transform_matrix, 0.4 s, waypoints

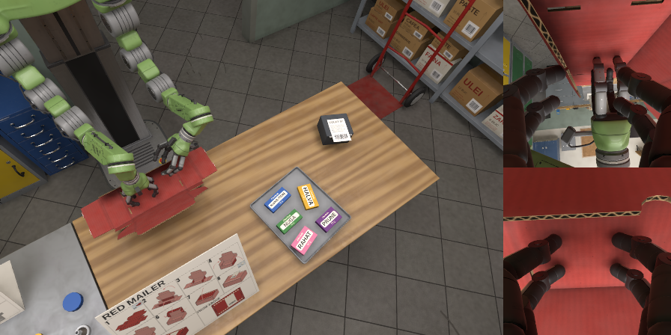R 626 -34 868, 3 1 -100, -1 100 1, 49, tips 18 -33 147, 18 33 147, -18 33 147, -18 -33 146. L 582 84 928, 8 -76 -64, 99 1 11, 51, tips 18 38 146, 18 -29 146, -18 -38 147, -18 38 146. Base. Camera 1222 32 2009, -37 28 -88, 53 84 4
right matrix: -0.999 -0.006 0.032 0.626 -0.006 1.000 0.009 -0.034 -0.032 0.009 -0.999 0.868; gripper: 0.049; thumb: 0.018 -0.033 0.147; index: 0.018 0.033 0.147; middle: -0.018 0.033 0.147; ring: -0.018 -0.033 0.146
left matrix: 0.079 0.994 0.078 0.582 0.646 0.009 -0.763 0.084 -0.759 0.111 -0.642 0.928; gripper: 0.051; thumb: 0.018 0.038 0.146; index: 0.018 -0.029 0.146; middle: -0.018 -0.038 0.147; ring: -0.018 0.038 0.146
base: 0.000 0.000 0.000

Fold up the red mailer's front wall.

right matrix: -0.999 0.001 0.034 0.623 0.000 1.000 -0.006 -0.035 -0.034 -0.006 -0.999 0.853; gripper: 0.054; thumb: 0.017 -0.034 0.148; index: 0.018 0.036 0.149; ring: -0.018 -0.034 0.146
left matrix: -0.004 0.991 0.137 0.557 0.647 0.107 -0.755 0.114 -0.763 0.086 -0.641 0.969; gripper: 0.052; thumb: 0.018 0.037 0.147; index: 0.018 -0.031 0.146; ring: -0.018 0.038 0.147
base: 0.001 0.001 0.001
